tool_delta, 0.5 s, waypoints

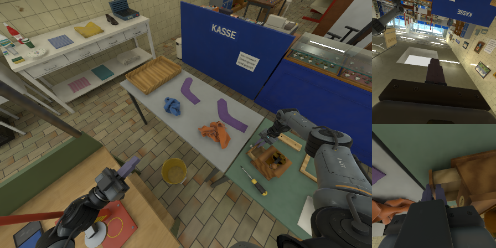R 508 820 336, -28 94 -20, 57 0 -82, 12. L -180 444 122, 64 -9 76, -76 0 65, 0. Base. Camera 877, 0 85 53, 100 0 0

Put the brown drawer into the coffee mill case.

R500507500500500500488 L500500500500500500501 B500500500
